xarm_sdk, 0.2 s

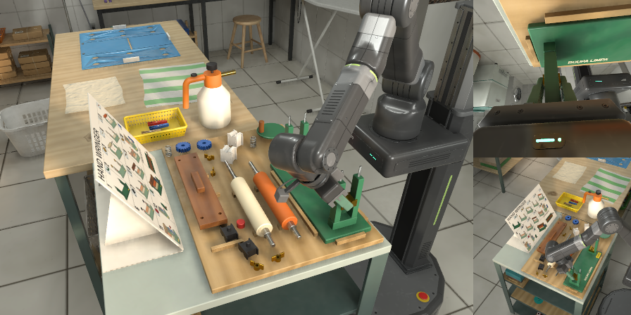R 430 297 114, -64 -2 -77, 3 -100 0, 31. Base. Camera 873 911 741, -24 -79 -57, -95 30 -2
arm.set_servo_cartesian([430.0, 297.4, 113.7, 179.8, 40.0, 1.7])
arm.set_gripper_position(242)
base.move(0.0, 0.0, 0.0)

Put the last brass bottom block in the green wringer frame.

arm.set_servo_cartesian([429.8, 297.3, 85.7, 179.9, 39.8, 1.7])
arm.set_gripper_position(1)
base.move(0.0, 0.1, 0.0)
